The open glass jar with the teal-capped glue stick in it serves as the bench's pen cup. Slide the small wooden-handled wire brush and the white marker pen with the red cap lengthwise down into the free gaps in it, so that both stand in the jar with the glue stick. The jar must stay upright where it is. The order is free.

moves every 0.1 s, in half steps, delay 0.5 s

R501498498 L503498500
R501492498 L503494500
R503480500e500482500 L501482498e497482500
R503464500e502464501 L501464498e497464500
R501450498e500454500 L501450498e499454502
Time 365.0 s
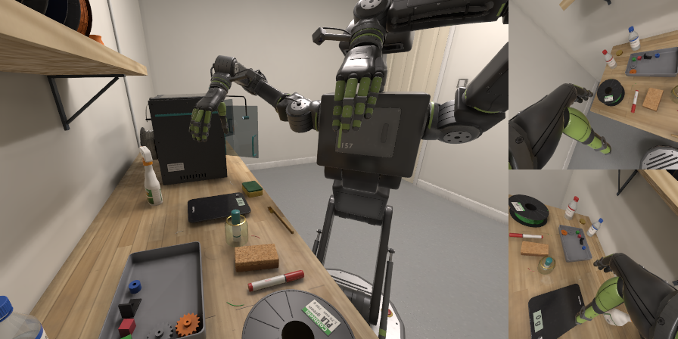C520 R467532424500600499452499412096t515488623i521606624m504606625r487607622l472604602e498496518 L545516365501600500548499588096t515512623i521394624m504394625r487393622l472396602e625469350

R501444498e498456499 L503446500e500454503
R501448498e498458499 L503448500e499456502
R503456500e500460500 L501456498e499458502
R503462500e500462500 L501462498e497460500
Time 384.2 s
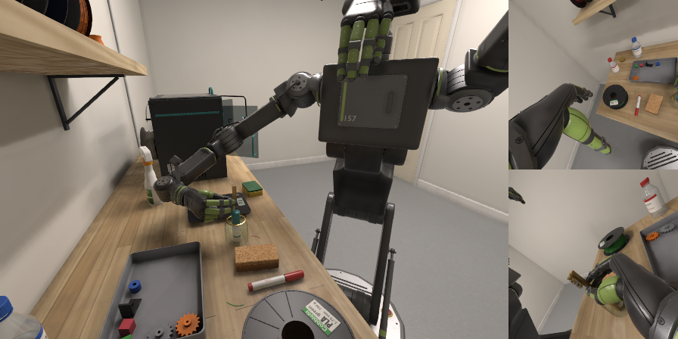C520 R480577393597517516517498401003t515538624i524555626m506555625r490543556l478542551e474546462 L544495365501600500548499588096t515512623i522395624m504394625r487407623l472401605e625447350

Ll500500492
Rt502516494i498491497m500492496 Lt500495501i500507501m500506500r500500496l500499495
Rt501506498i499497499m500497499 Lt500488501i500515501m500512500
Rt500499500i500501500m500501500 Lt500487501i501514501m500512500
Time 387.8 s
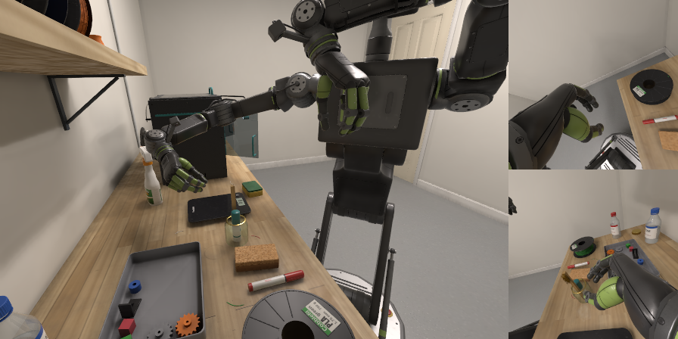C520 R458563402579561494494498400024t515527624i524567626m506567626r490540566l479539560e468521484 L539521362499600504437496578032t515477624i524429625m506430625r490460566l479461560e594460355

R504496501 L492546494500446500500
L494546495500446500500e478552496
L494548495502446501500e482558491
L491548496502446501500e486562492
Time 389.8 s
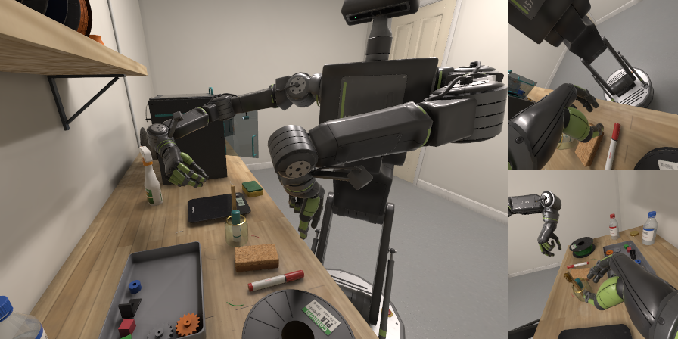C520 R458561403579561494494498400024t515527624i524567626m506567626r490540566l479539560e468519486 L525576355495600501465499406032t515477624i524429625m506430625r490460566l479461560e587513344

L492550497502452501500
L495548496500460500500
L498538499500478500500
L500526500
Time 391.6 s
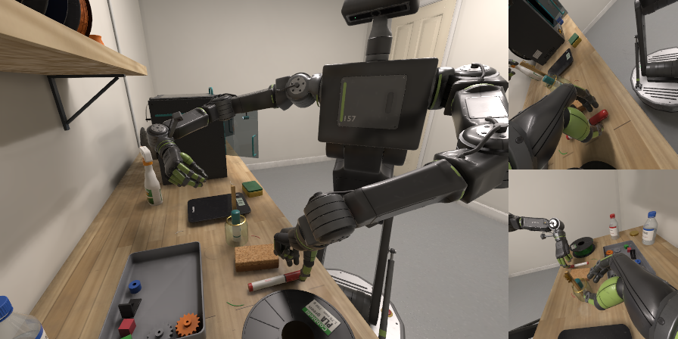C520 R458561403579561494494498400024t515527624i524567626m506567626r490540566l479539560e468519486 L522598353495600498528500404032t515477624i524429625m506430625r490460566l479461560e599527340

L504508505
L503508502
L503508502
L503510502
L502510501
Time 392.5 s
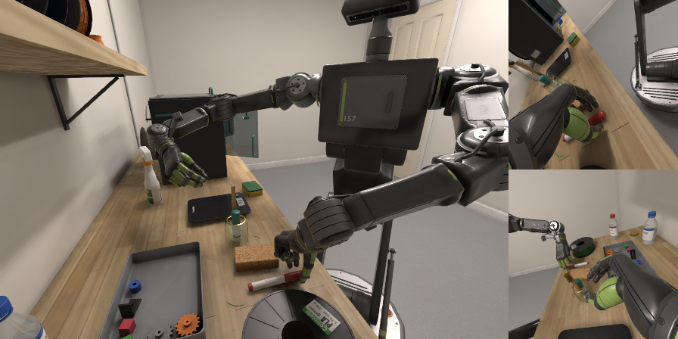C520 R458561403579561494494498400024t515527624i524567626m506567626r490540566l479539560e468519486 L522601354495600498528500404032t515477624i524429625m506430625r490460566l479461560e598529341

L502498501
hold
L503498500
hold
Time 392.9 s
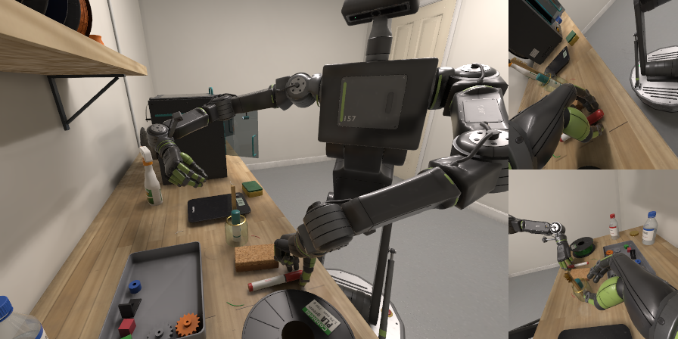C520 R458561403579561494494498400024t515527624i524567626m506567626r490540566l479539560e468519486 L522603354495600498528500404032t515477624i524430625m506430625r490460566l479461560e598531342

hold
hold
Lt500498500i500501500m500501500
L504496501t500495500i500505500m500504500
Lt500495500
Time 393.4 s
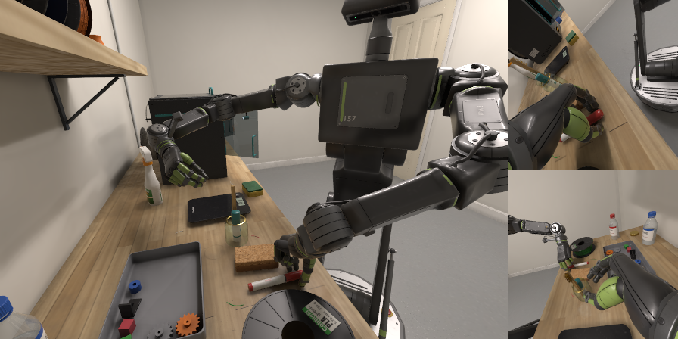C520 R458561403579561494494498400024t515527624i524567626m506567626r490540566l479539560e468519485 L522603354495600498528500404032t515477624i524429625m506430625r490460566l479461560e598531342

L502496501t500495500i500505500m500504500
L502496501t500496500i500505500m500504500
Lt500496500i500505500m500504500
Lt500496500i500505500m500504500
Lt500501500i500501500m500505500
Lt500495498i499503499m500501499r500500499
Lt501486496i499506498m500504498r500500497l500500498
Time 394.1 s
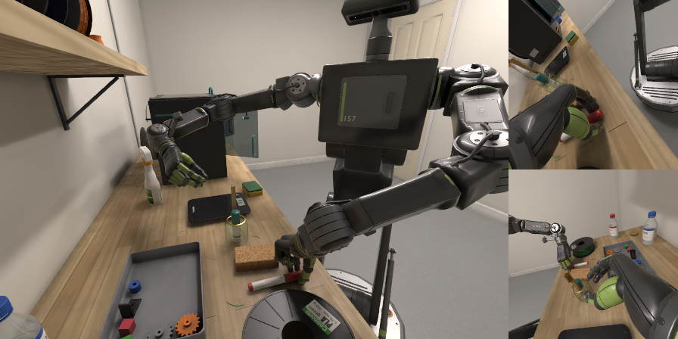C520 R458561403579561494494498400024t515527624i524567626m506567626r490540566l479539560e468519486 L522603354495600498528500404022t515471624i524435625m506434625r490460566l479461560e598530341

Lt502477493i498510497m500507497
L504492501t502478492i498511496m500509496r500500497l500500497
L505484504503498500500t502479493i498512496m499510496r500500497
L506470512512488497500r500500497l501500498
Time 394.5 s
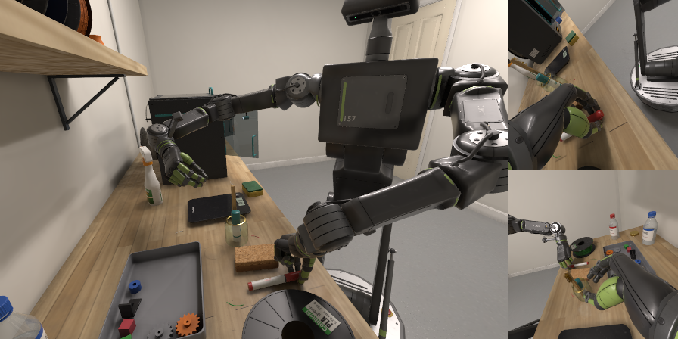C520 R458561403579561494494498400024t515527624i524567626m506567626r490540566l479539560e468519486 L522603354495600498528500404018t515471625i524438626m506438626r490460566l479461560e598530341

L509458522524478495500r500500497l501499498
L504454528532470491500r500500497l501499498
L499456532536466489500l500500498
L492458534537464491500r500499497l500500498
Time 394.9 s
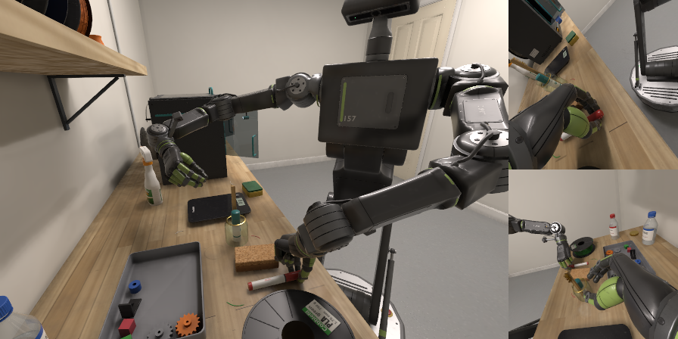C520 R458561403579561494494498400024t515527624i524567626m506567626r490540566l479539560e468519486 L522602355496600499529500404015t515467624i523438626m506437625r490460562l479460557e598530341

L489458534537464491500
L486458532537466491500l500499498
L483458530537466491500
L478458529537464491500r499499499
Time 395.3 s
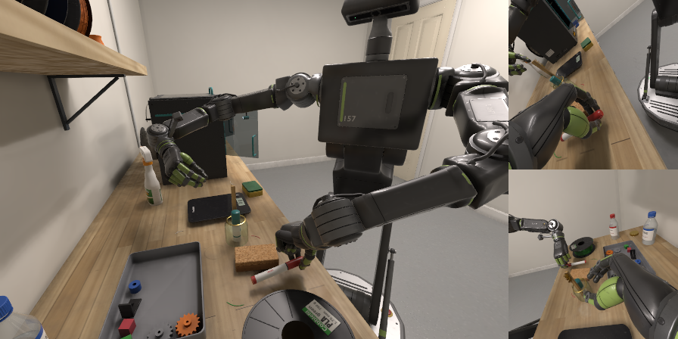C520 R458561403579561494494498400024t515527624i524567626m506567626r490540566l479539560e468519486 L523593361500598520548517414015t515468624i523438626m506438625r491460559l479460554e603530338

L477458528536464489500
L476456525537466491500
L476458525537466491500r500498499l500499499
L473460522537464491500
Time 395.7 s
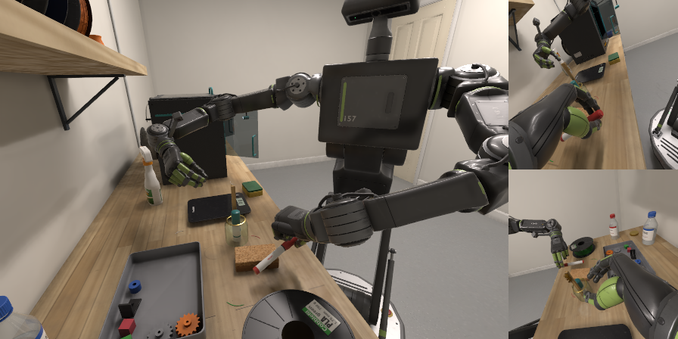C520 R458561403579561494494498400024t515527624i524567626m506567626r490540566l479539560e468519486 L520585367499590543567532434015t515468624i523438626m505438625r491459557l479459552e607533338

L473458522537464491500
L473460522537464491500
L473460520536464489500
L474464518536466489500
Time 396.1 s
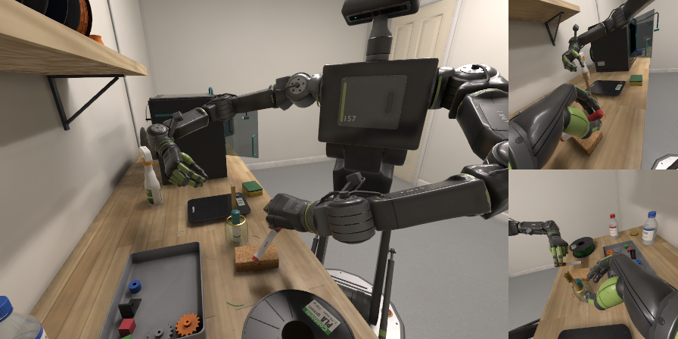C520 R458561403579561494494498400024t515527624i524567626m506567626r490540566l479539560e468519486 L513574375490574567586541468015t515468624i523438626m505438625r490458556l478459551e611536337

L476464519537466491500
L477466518537464491500
L478466516536464492500e500494497
L479470514534464491500
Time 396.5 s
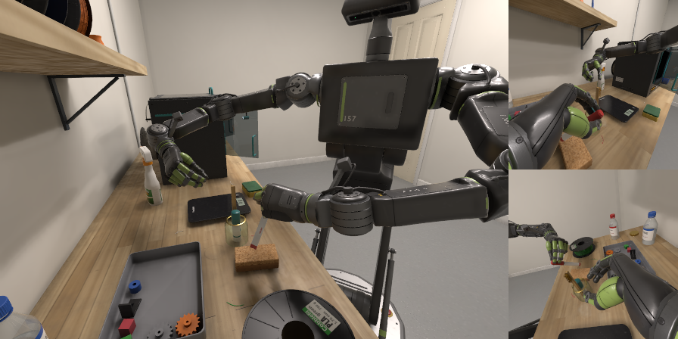C520 R458561403579561494494498400024t515527624i524567626m506567626r490540566l479539560e468519486 L506566379477557579592538499015t515468624i523438626m505438625r490457556l478458551e614538337

L482474514536464489500
L484478515537464491500
L485482514537466491500e495544526
L487488510532468491500e495556536
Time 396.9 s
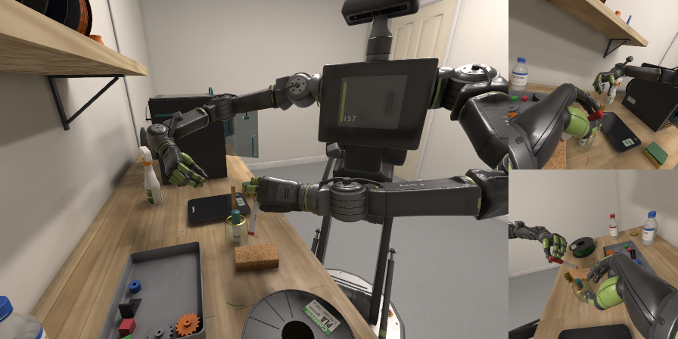C520 R458561403579561494494498400024t515527624i524567626m506567626r490540566l479539560e468519485 L500558383460536584591526532015t515468624i523438626m505438625r490457556l478458551e616539337

L490498507526472492500e494554538
L490502503519482494500e492538531
L490504503511490498500e489522522
L494502501e492510511
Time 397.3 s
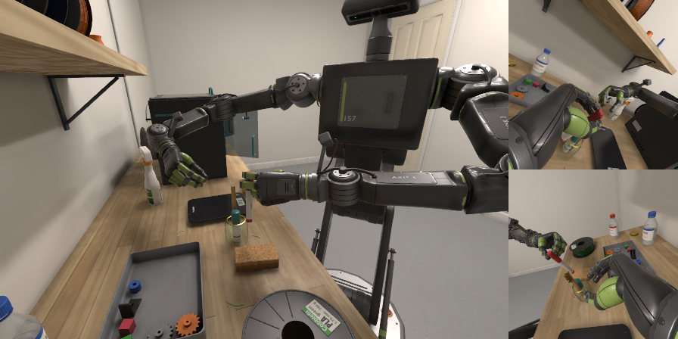C520 R458561403579561494494498400024t515527624i524567626m506567626r490540566l479539560e468519485 L494552385438516577578504562015t515468624i523438626m505438625r490457556l478458551e615543340

Le495504506
L503498500500500500500
hold
hold
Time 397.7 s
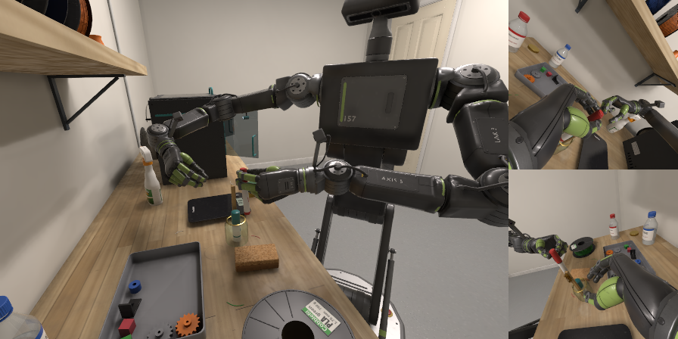C520 R458561403579561494494498400024t515527624i524567626m506567626r490540566l479539560e468519485 L491552386428508569569491572015t515468624i523438626m505438625r490457556l478458551e614551346

L499500504504500501500
L495502504507500500500
L492504504507500500500
L493504502
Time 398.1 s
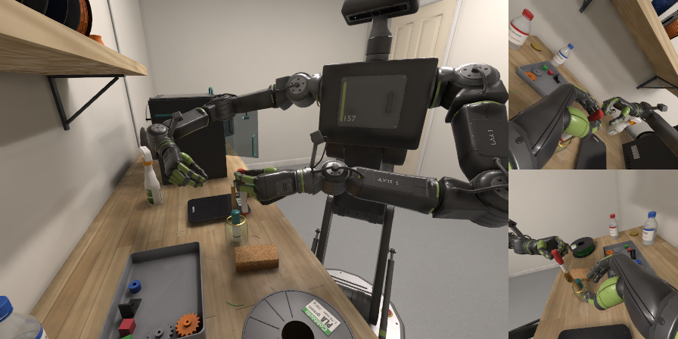C520 R458561403579561494494498400024t515527624i524567626m506567626r490540566l479539560e468519485 L490552386427508568568490573015t515468624i523438626m505438625r490457556l478458551e614552347

L493500502
L493498500
L493498500
L493498500
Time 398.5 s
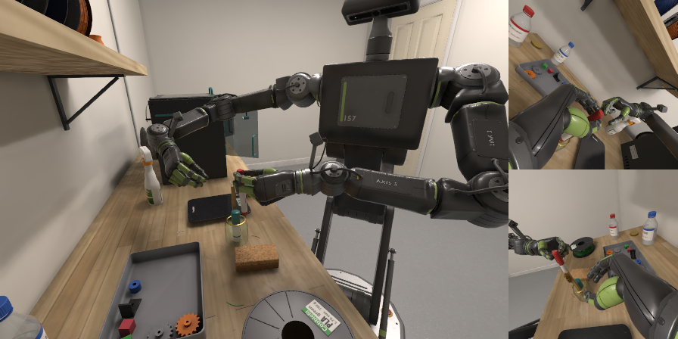C520 R458561403579561494494498400024t515527624i524567626m506567626r490540566l479539560e468519485 L489553386427505569568488573015t515468624i523438626m505438625r490457556l478458551e613553348

L494500501
L497504500
L502506501
L504506501
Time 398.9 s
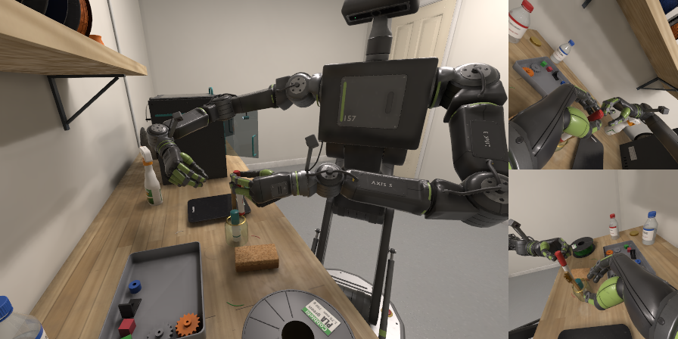C520 R458561403579561494494498400024t515527624i524567626m506567626r490540566l479539560e468519485 L487554387427504569568487573015t515468624i523438626m505438625r490457556l478458551e611554349

L504508501
L504510501
L504510501
L506508502
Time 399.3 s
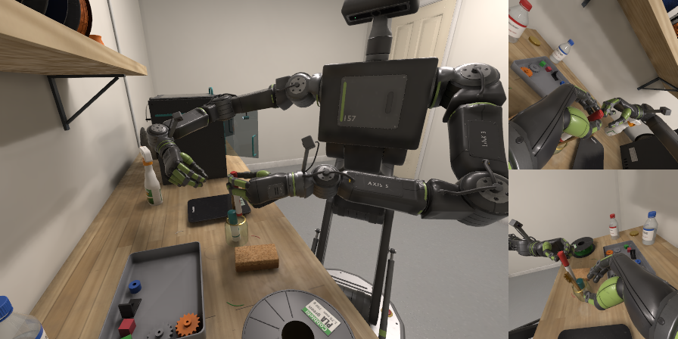C520 R458561403579561494494498400024t515527624i524567626m506567626r490540566l479539560e468519485 L486555386427505569568487573015t515468624i523438626m505438625r490457556l478458551e610554350

L506508502
L506508502
L503508502
L503510502
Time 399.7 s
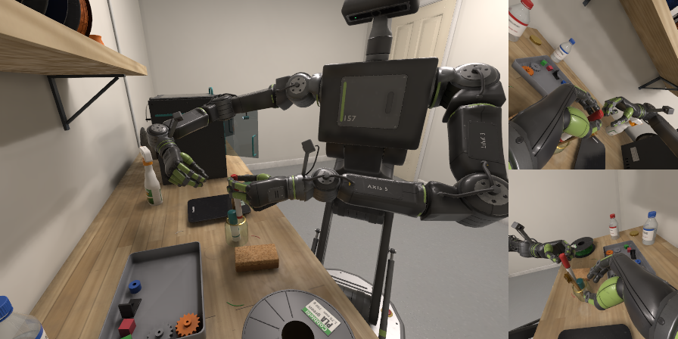C520 R458561403579561494494498400024t515527624i524567626m506567626r490540566l479539560e468519485 L486557386427505568568487573015t515468624i523438626m505438625r490457556l478458551e611556351

L503510502
L504508501
L503508502
L503508502
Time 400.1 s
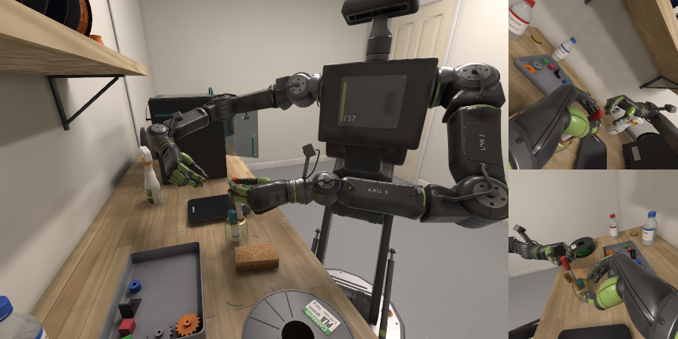C520 R458561403579561494494498400024t515527624i524567626m506567626r490540566l479539560e468519485 L486560387427504568568487573015t515468624i523438626m505438625r490457556l478458551e612557353

L505508504
L504508501
hold
hold
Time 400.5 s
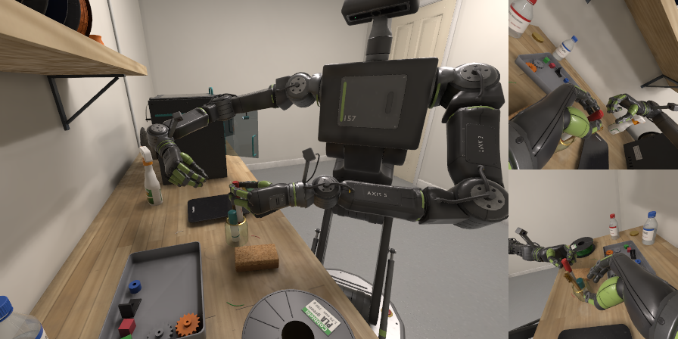C520 R458561403579561494494498400024t515527624i524567626m506567626r490540566l479539560e468519485 L487562387427505568568487573015t515468624i523438626m505438625r490457556l478458551e612559354

L503498502t503480493m500511495
hold
hold
hold
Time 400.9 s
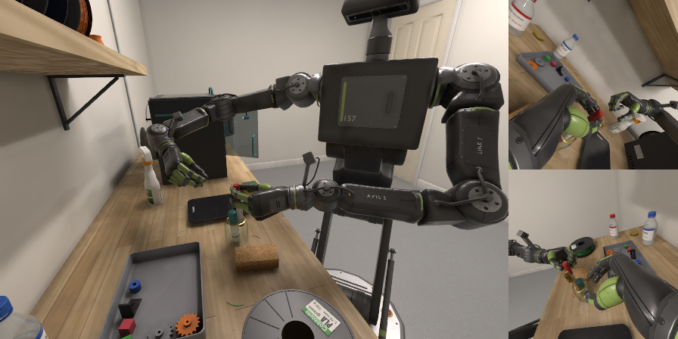C520 R458561403579561494494498400024t515527624i524567626m506567626r490540566l479539560e468519485 L487564387427504568568487573015t515468624i523438626m505438625r490457556l478458551e613560355

L504506501
L505514504
L505518504498500503500
L506514505495500506500
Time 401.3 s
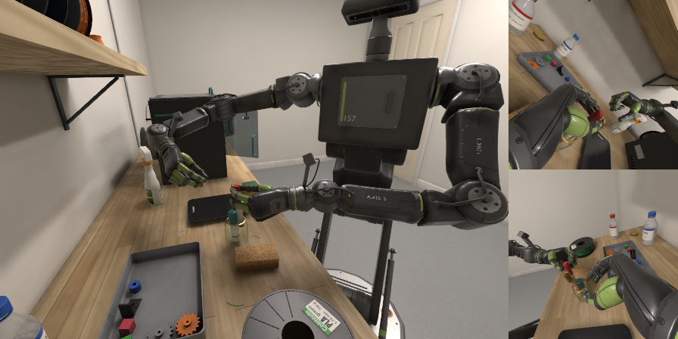C520 R458561403579561494494498400024t515527624i524567626m506567626r490540566l479539560e468519485 L487564387427504568568487573015t515468624i524438626m506438625r490457556l478458551e613560355

L508514506494500508500
L508512506491500508500
L510510507491500508500
L508510506492498507500
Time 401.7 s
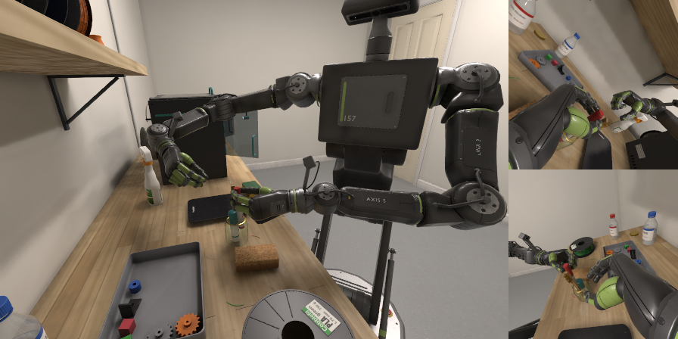C520 R458561403579561494494498400024t515527624i524567626m506567626r490540566l479539560e468519485 L487567388427504568568488573015t515468624i524438626m506438625r490457556l478458551e613563358

L506514505496498505500
L505516504498500503500
L503516500
L503514500
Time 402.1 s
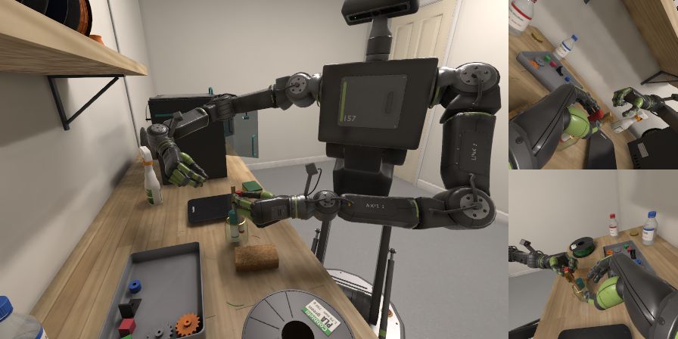C520 R458561403579561494494498400024t515527624i524567626m506567626r490540566l479539560e468519485 L488570389427504568568496573015t515468624i524438626m506438625r490457556l478458551e615568363

L503512500
L502506501
L503502500
hold
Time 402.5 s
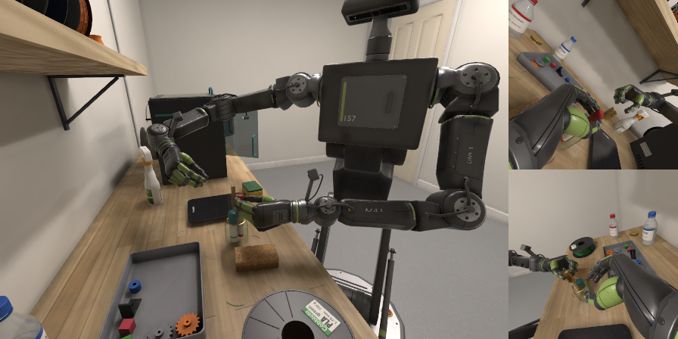C520 R458561403579561494494498400024t515527624i524567626m506567626r490540566l479539560e468519485 L489573389427504568568500574015t515468624i524438626m506438625r490457556l478458551e616571368

hold
hold
Lt501490497i499506498m500505498
Lt499500500i500501500m500501500
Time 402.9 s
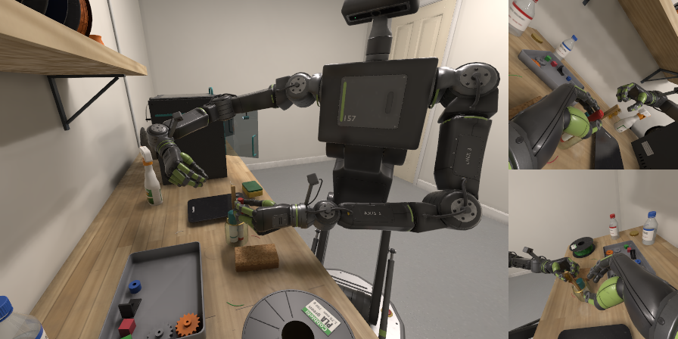C520 R458561403579561494494498400024t515527624i524567626m506567626r490540566l479539560e468519485 L489576389427504568568500574015t515468624i524438626m506438625r490457556l478458551e616571370

Lt500502500i500498500m500498500
Lt500503500i500496500m500496500
Lt500507500i500491500m500492500r500501502l500501501
Lt500507500m500493500r500504504l501503503
Lt500504500i500496500m500496500r500501505l500501504
Lr500501503l500501503
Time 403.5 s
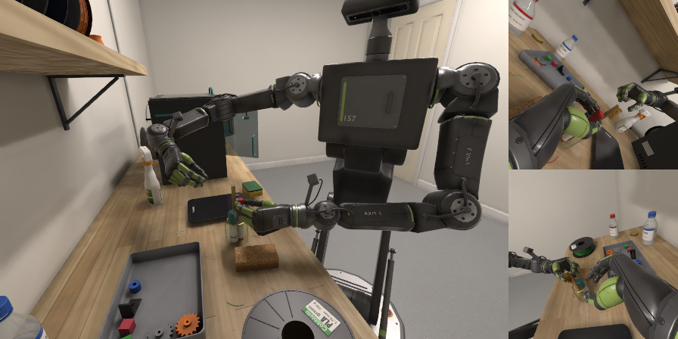C520 R458561403579561494494498400024t515527624i524567626m506567626r490540566l479539560e468519485 L489576389426504568568500574018t515470625i524437626m506437625r490457556l478458551e616571369

Lr500499505l500501505
hold
Ll501500504
Lr500500502l501500502
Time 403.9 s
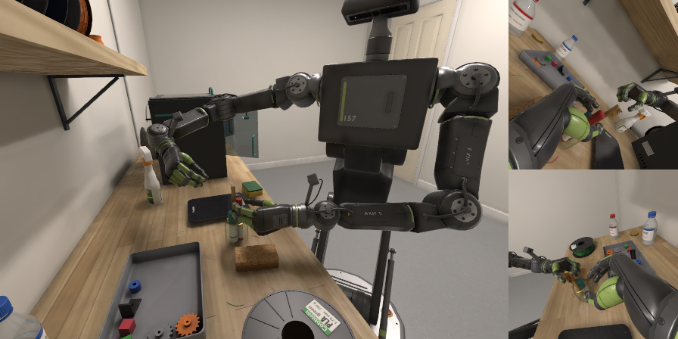C520 R458561403579561494494498400024t515527624i524567626m506567626r490540566l479539560e468519485 L489576389426504568568500574033t515477624i524429626m506429625r490459559l478460554e616571369

L507496498
L513496492r500501501
L524492481
L540484470r500501501
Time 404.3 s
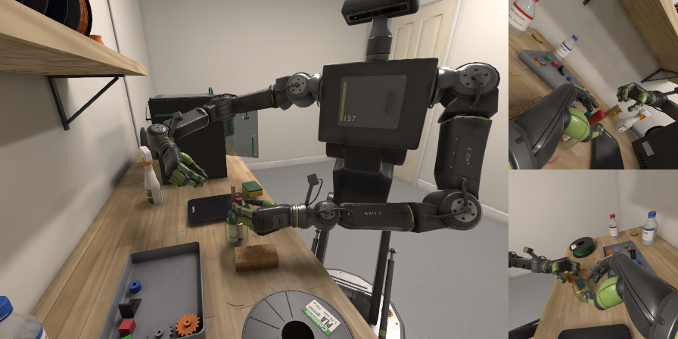C520 R458561403579561494494498400024t515527624i524567626m506567626r490540566l479539560e468519485 L489576389426504568568500574032t515477624i524429626m506429625r490459564l478461559e616571369

L549474465
L551464466
L550456470
L546454475
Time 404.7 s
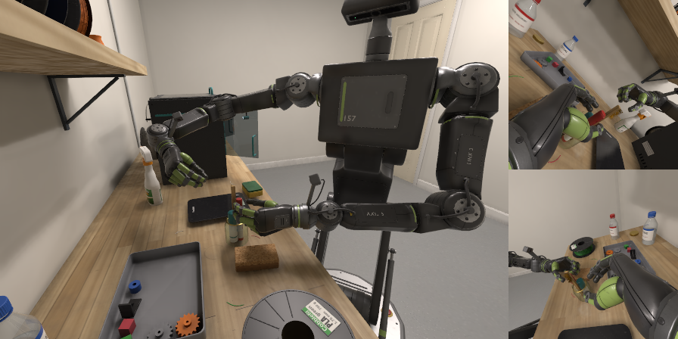C520 R458561403579561494494498400024t515527624i524567626m506567626r490540566l479539560e468519485 L491575387426504568568500574032t515477624i524429626m506429625r490459566l479461560e619571367

L536458482
L526468489
L514482495
L507492498
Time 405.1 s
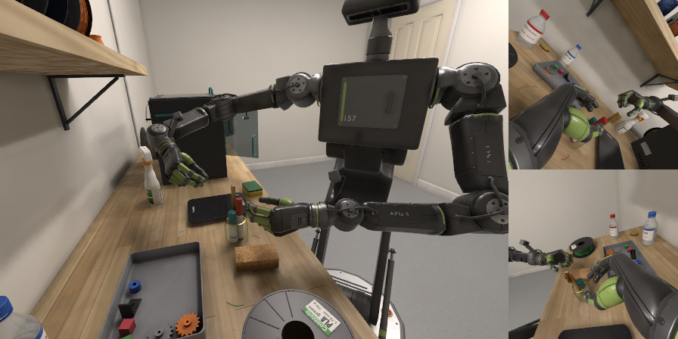C520 R458561403579561494494498400024t515527624i524567626m506567626r490540566l479539560e468519485 L503567379426504568568500574032t515477624i524429626m506429625r490460566l479461560e629567358

hold
hold
hold
hold
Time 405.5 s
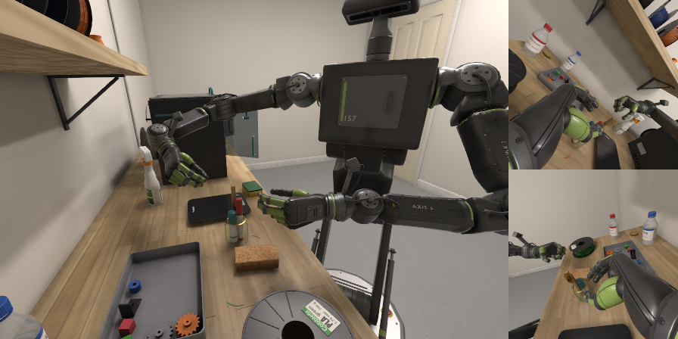C520 R458561403579561494493498400024t515527624i524567626m506567626r490540566l479539560e468519485 L507562377426504568568500574032t515477624i524429626m506429625r490460566l479461560e634563352

hold
hold
hold
hold
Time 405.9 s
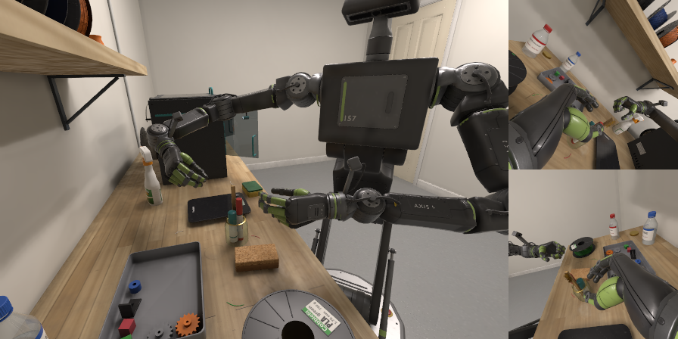C520 R458561403579561494494498400024t515527624i524567626m506567626r490540566l479539560e468519485 L507562377427504568568500574032t515477624i524429626m506429625r490460566l479461560e634562352

hold
hold
hold
hold
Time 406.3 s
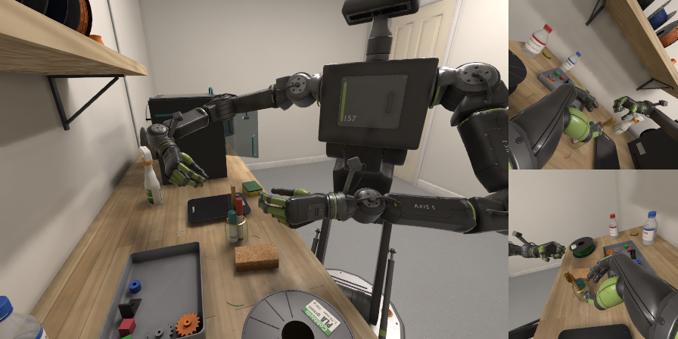C520 R458561403579561494494498400024t515527624i524567626m506567626r490540566l479539560e468519485 L507562377427504568568500574032t515477624i524429626m506429625r490460566l479461560e634563352

done
